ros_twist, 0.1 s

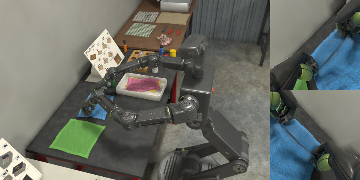R 706 -49 15, 3 0 -100, 96 29 3, 3, tips 17 42 122, 23 60 125, 4 62 125, -13 56 122, -27 58 109. L 695 144 25, 0 0 -100, -99 17 0, 0, tips 16 -44 122, 20 -58 125, 4 -56 124, -13 -54 122, -28 -57 109. Base. Camera -70 1254 1206, 28 -74 -61, -95 -31 -6

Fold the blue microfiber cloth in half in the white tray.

right_twist: {linear: {x: 0.000, y: 0.000, z: 0.000}, angular: {x: 0.00, y: 0.00, z: 0.00}}
right_gripper: {position: 0.000}
right_thumb: {thumb_x: 0.000, thumb_y: 0.000, thumb_z: 0.000}
right_index: {index_x: 0.000, index_y: 0.000, index_z: 0.000}
right_middle: {middle_x: 0.000, middle_y: 0.000, middle_z: 0.000}
right_ring: {ring_x: 0.000, ring_y: 0.000, ring_z: 0.000}
right_little: {little_x: 0.000, little_y: 0.000, little_z: 0.000}
left_twist: {linear: {x: -0.010, y: 0.001, z: 0.056}, angular: {x: 0.04, y: -0.19, z: 0.01}}
left_gripper: {position: 0.042}
left_thumb: {thumb_x: -0.002, thumb_y: 0.091, thumb_z: -0.011}
left_index: {index_x: -0.003, index_y: -0.045, index_z: -0.010}
left_middle: {middle_x: -0.001, middle_y: -0.077, middle_z: 0.000}
left_ring: {ring_x: 0.000, ring_y: -0.048, ring_z: -0.011}
left_little: {little_x: 0.000, little_y: -0.082, little_z: 0.000}
cmd_vel: {linear: {x: 0.000, y: 0.000}, angular: {z: 0.00}}
